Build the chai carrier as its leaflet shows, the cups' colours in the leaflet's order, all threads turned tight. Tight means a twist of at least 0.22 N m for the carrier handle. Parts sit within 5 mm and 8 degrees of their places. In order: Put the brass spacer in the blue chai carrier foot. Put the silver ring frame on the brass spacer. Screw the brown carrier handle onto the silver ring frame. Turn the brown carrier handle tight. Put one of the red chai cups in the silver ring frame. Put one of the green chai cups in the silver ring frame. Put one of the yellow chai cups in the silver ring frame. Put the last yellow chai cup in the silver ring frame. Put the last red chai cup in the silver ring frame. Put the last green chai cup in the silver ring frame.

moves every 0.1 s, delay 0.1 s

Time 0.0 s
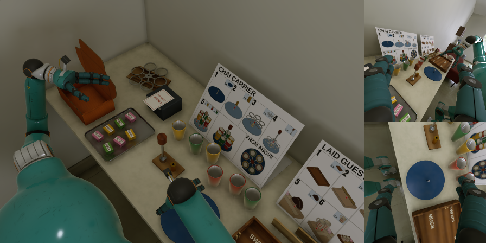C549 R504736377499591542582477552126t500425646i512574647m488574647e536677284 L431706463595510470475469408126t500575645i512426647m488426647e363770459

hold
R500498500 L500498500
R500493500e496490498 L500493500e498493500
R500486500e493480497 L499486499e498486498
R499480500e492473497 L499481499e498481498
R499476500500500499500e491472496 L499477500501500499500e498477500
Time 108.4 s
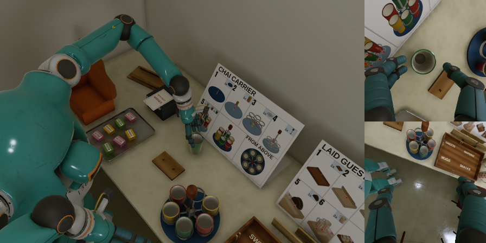C549 R469696331537591521585477453126t500425646i512574647m488574647e399635263 L518766458526594478479483404069t500543646i512457647m488457647e451684519

L502512500t500489500i500512500m500512500
L501505500499500500500t500488500i500512500m500512500
Lt500499500i500501500m500501500
L500501500500500500500t500495498i500502499m500503499
Lt500490497i500505498m500506498
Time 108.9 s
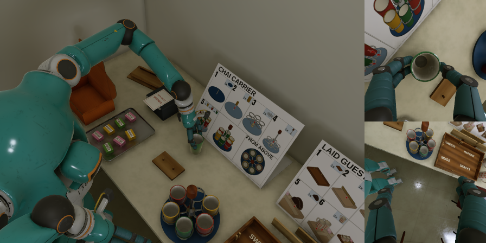C549 R469695331537591521585477453126t500425646i512574647m488574647e399635263 L519771458526594477479482404050t500534646i512468647m488467647e452688518

Lt500487497i500508498m500508498
hold
L500500500i500508499m500509499
L500496500
L500491499
L502487497
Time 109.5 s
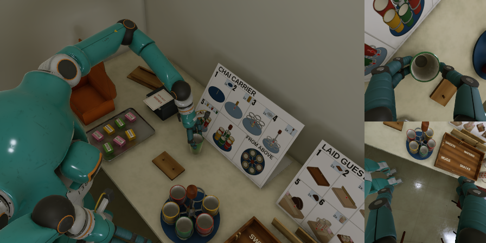C549 R470696331537591521585477453126t500425646i512574647m488574647e399635263 L519771458526594478479483404049t500533645i512468647m488467647e452687518

L503486494500502500500
L507487486500504500500
L512488476500506500500
L514490465500508500500e524505482
L514490457500510500500
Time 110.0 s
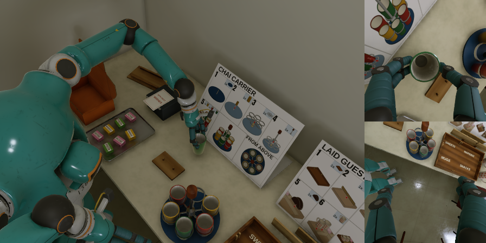C549 R469695331537591521585477453126t500425646i512574647m488574647e399635263 L522764451524594476474483405049t500533645i512467647m488467647e456687516

L509489453500509500500
L503489452500508500500
L499488451500507500500
L495488451500507500500
L491489453500506500500
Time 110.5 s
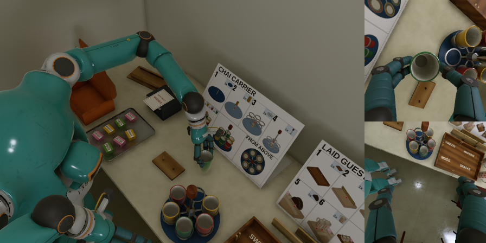C549 R470696331537591521585477453126t500425646i512574647m488574647e399635263 L525757423520594472458483411049t500533645i512467647m488467647e473691499

L489491456499505500500
L488495464499504500500
L488500474
L491504485500501500500
L496505493
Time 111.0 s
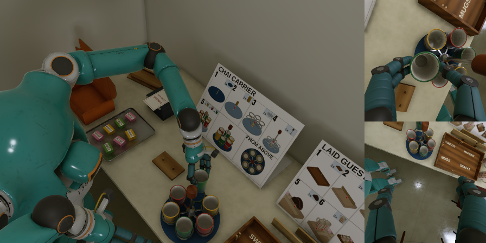C549 R470696331537591521585477453126t500425646i512574647m488574647e399635263 L520754404518594471452482414049t500533645i512467647m488467647e479693490

L499503497
hold
L500500500
hold
L500501500
L500504499501500500500
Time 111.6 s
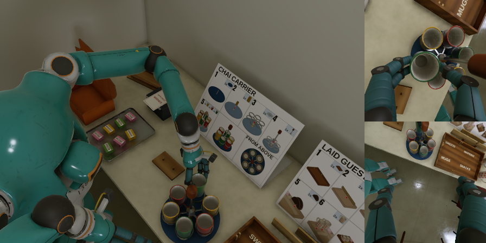C549 R470696331537591521585477453126t500425646i512574647m488574647e399635263 L519756402518594471451483415049t500533645i512467647m488467647e480694489

L499508498502500500500
L499515498502500500500
L499521497502500500500
L500523498
L499521499
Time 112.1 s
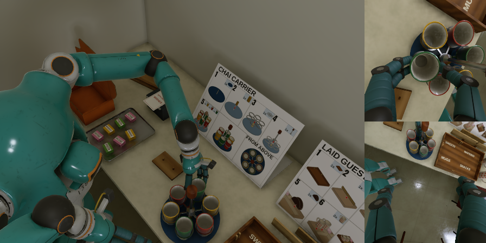C549 R470696331537591521585477453126t500425646i512574647m488574647e399635263 L518765401518595474451485414049t500533645i512467647m488467647e480699486

L500516500
L500510500
L500505500
hold
hold
hold
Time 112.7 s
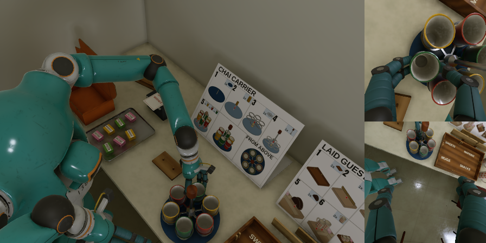C549 R469696331537591521585477453126t500425646i512574647m488574647e399635263 L518769401518595473451485414049t500533645i512468647m488467647e479701485

Lt500494499i500504499m500505499
L500501500t500499500i500500501m500500501
Lt500502500i500498500m500498500
Lt500503500i500497500m500497500
L499497500t500504500i500496500m500496500
L499491501t500508500i500492500m500492500
L501486503501500499500t500515500i500485500m500485500
L504484506502500499500m500488500
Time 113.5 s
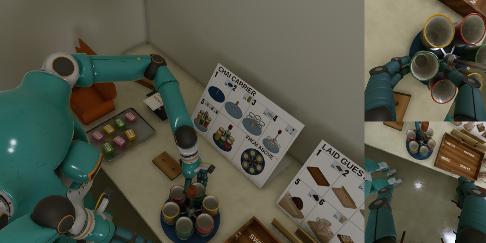C549 R470695331537591521585477453126t500425646i512574647m488574647e399635263 L518768401518595473451485414058t500538645i512463647m488462647e480700486

L509481512503500497500
L513478517505499496500
L517475522506499495500
L520473526507500494500e500476510
L520471530507500494500e498474512
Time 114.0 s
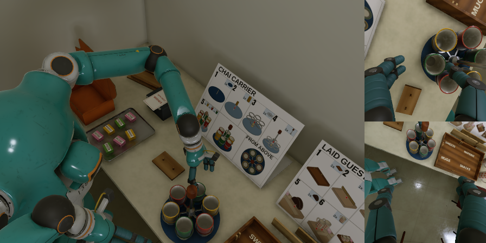C549 R470695331537591521585477453126t500425646i512574647m488574647e399635263 L524757409524595481451495413083t500551645i512450647m488451647e480692489

L517471531507500495500
L511475528507500495500
L505481524506500496500
L504488517
L504493511
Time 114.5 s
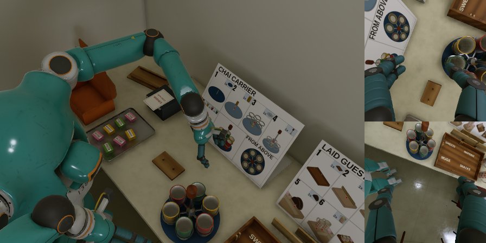C549 R469695331537591521585477453126t500425646i512574647m488574647e399635263 L532742426534594493451511413083t500551645i512450647m488451647e477680497

L502497505501500500500
hold
hold
hold
hold
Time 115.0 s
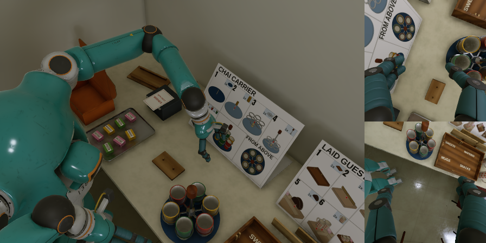C549 R470696331537591521585477453126t500425646i512574647m488574647e399635263 L533741428534594494451512414083t500551645i512450647m488451647e477679497

hold
hold
hold
hold
hold
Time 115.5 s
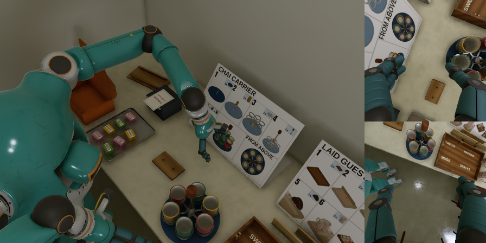C549 R470695331537591521585477453126t500425646i512574647m488574647e399635263 L533741427534594494451512414083t500551645i512450647m488451647e477679497

hold
hold
hold
hold
hold
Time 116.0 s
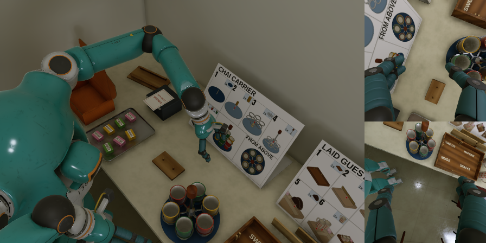C549 R470695331537591521585477453126t500425646i512574647m488574647e399635263 L533741427534594494451512414083t500551645i512450647m488451647e477679497

done
